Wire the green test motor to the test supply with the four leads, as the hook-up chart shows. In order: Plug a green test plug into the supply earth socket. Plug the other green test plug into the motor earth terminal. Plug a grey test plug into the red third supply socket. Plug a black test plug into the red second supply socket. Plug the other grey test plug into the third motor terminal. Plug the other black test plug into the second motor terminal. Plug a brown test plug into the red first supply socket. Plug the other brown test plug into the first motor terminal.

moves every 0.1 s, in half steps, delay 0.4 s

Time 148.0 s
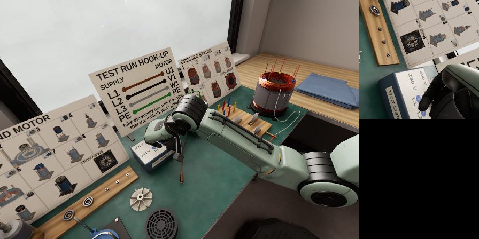C541 R476616349512596525405503532007t522537629i524575630m508552589r487548579e574590299

R539536488464496513500
R531532491466496512500
R521524493470498510500
R511514495483498505500
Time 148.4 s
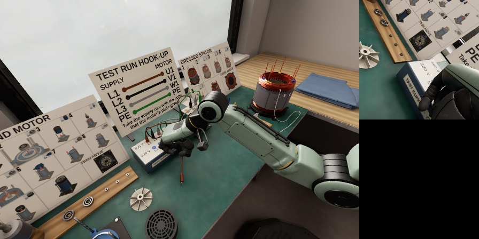C541 R487623345502600499404502529007t522537629i524575630m508552589r487548579e586593299

hold
hold
R487510475498488501500
R476518452498474501500
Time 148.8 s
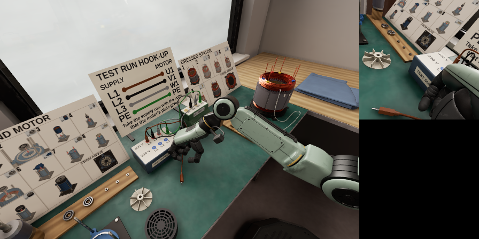C541 R494629342493596474403500526007t522537629i524575630m508552589r487548579e592594299

R477522455498468501500
R483520468498470501500
R490518480499478503500
R495518489499488503500i500498500
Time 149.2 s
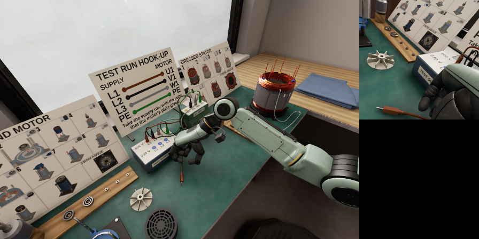C541 R493631339493595471402499521007t522537629i524575630m508552589r487548579e592594299

R498512496t500504500i501495500
R500506500
R500504500497500499500i501495500
R500502500496500500500t500502500i500495500
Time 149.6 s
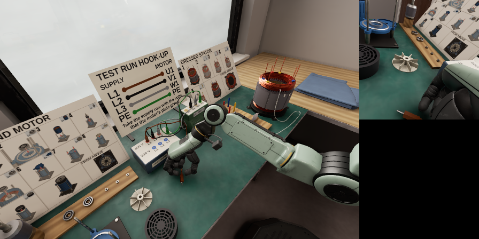C541 R489635331499595469400499500007t522537629i524575630m508552589r487548579e587593301

R498500501498500501500t500502500i500495500
R500500500504500500500t500503500i501495500
R503494501509500501500t500499500i500499500
R503488501510500504500t500502498i500498498m500500499
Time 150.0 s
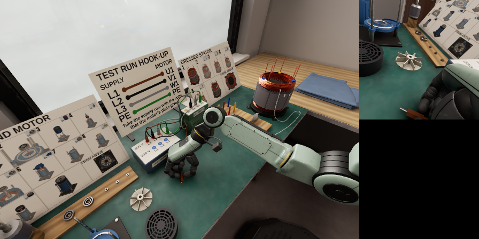C541 R489637330500595468400499498001t523541629i525570630m508552589r487548579e587593301

R500480506521502509500t500504497i500497497m500500496r500500497
R502474510531504511500i501496498r500500496
R504468520535504512500t500506498i501495498m500500496
R505464533535504512500t501505499m500500496r500500497
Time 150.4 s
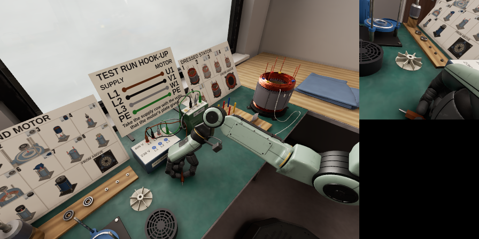C541 R489637331499596471400498498000t522542629i525566631m508552589r487548579e587593301

R505458550535502512500t501504499i501496498m500500496r500500497
R508460557533502512500i501495497m500500496r500500497
R505474539520502507500t500502499i500497498m500500496r500501497
Rt500503499i500496498r500501497
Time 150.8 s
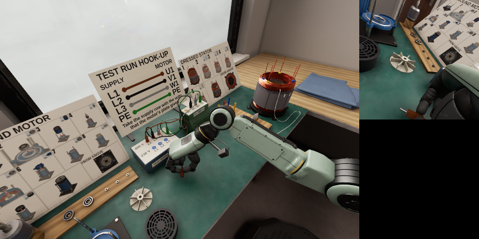C541 R489632333492599488400492499000t522542628i525567631m508552586r487548576e593595296

Rt500502499i501497498m500501498
R500502500500500500500m500501500r500501499
R501496502503500501500m500500501r500501501
R508472514514502498500m500500502
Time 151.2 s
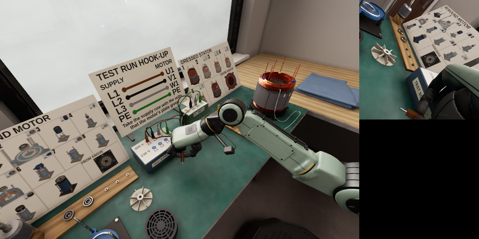C541 R490623345483598513401483498000t523543629i525567631m508553580r487549572e596595294

R515448526528504495500
R516438534534506494500
R516440539534506494500t500503498i500496498
R516444545534504494500t500504498m500500499r500500499
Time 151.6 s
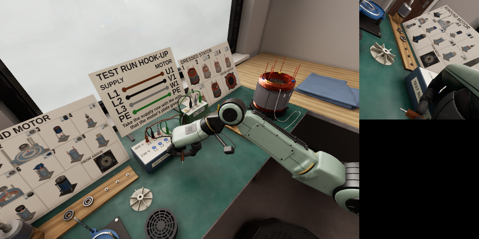C541 R490623346483597514401483498000t523542629i525566631m508553579r487550570e596595294

R516448550534504494500m500500497r500501498
R515452552534506494500
R514456555536506494500i501495497r499501498
R511462558536504494500t501505498m500501499
